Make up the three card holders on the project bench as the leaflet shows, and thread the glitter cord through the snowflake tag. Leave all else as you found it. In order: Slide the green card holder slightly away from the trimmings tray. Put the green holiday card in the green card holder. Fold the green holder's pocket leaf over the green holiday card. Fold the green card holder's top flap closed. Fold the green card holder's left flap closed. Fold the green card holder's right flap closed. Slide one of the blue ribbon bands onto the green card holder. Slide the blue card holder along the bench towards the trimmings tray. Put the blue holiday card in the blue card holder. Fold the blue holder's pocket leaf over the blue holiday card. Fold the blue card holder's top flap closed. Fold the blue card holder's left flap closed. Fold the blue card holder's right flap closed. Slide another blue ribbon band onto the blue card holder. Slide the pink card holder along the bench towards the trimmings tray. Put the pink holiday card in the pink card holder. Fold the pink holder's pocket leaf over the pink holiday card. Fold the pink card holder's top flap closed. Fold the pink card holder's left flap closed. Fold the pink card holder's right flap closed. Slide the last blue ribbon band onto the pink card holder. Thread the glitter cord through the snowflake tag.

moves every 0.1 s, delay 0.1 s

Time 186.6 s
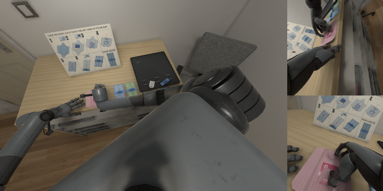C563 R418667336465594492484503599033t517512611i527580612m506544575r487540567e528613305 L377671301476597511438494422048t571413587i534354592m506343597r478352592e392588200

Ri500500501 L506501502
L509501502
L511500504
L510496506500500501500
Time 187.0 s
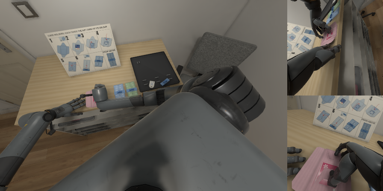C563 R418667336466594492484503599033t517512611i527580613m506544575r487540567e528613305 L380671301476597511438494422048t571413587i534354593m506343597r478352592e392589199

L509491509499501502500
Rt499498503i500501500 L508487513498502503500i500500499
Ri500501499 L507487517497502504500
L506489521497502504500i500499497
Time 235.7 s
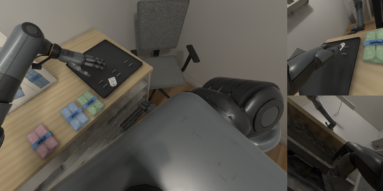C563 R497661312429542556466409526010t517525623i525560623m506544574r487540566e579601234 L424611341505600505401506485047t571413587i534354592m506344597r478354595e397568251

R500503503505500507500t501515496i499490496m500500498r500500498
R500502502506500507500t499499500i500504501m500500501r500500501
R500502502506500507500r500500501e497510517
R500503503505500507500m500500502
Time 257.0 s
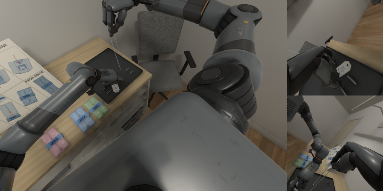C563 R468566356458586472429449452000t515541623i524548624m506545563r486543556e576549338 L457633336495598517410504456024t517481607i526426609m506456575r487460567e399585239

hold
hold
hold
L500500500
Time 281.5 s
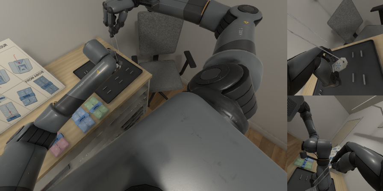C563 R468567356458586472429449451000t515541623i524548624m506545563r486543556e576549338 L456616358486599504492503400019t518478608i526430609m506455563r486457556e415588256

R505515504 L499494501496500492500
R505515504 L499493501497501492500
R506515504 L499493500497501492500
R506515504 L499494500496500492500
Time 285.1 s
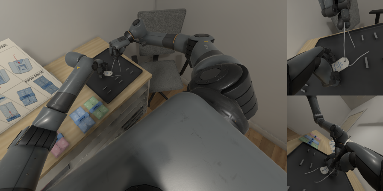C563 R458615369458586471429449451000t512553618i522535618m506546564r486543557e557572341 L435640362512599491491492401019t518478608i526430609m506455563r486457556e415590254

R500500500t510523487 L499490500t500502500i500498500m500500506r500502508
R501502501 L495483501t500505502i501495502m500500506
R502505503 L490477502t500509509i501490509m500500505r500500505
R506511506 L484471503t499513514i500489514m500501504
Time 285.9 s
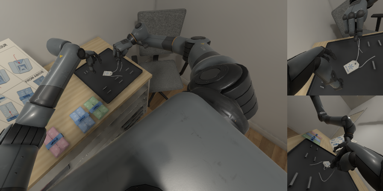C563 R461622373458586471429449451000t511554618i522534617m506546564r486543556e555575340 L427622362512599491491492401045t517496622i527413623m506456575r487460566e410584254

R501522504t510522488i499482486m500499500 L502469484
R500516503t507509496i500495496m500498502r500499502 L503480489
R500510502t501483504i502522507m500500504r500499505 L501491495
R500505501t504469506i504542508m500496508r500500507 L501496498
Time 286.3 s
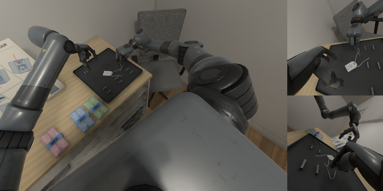C563 R462631375458586471429449451000t512553618i522534618m506546564r486542557e550579340 L427609357512599491491492401047t517497623i527411624m506456575r487460567e405581251

Rt504461505i504541507m500499509r500500507
Rt505458504i504540504m500499508r500499505
Rt504476500i502520499m500501504r500498504
R500498500t502493500i501506500r500499502
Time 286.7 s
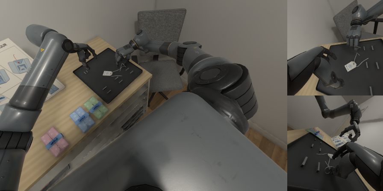C563 R462632375458586471429449451024t516519624i526575625m506543573r487541565e549579339 L428608356512599491491492401047t517497623i527411624m506456575r487460567e404581251

R501497500t501497501i500499501
R501490500
R501482498t500501500
R502471496t499502500i500499500
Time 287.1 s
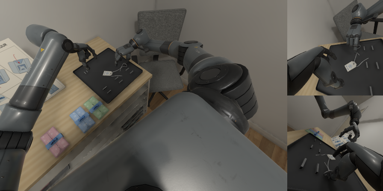C563 R463630375458586471429449451034t517511624i527580625m506544575r487540567e550578340 L428608356512599491491492401047t517497623i527411624m506456575r487460567e404581251

R504463494
R506459491
R508459489
R510460487
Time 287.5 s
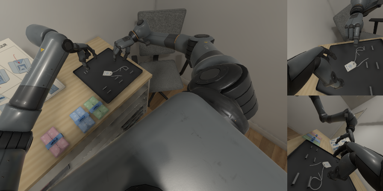C563 R464615373458586472429449451032t517513624i526579625m506544575r487540567e559571341 L428608356512599491491492401047t517497623i527411624m506456575r487460567e404581251

R511463486
R509472488
R506482492
R502491496
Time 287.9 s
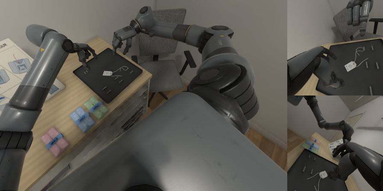C563 R468599367458586472429450451032t517513624i526579625m506544575r487540567e569564340 L428608356512599491491492401047t517497623i527411624m506456575r487460567e404581251

hold
R500500500
hold
hold
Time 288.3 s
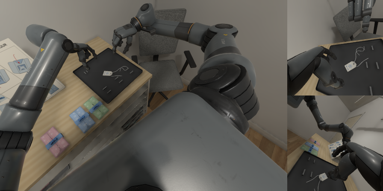C563 R469597366458586472429449452032t517513624i526579625m506544575r487540567e570562339 L428608356512599491491492401047t517497623i527411624m506456575r487460567e404581251

hold
hold
hold
hold
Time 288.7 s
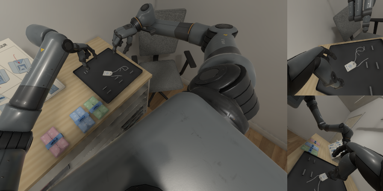C563 R469597366458586471429449451032t517513624i526579625m506544575r487540567e570563339 L428608356512599491491492401047t517497623i527411624m506456575r487460567e404581251

hold
hold
hold
hold
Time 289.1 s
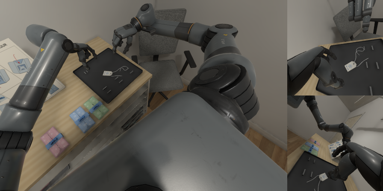C563 R469597366458586471429449452032t517513624i526579625m506544575r487540567e570563339 L428608356512599491491492401047t517497623i527411624m506456575r487460567e404581251

done
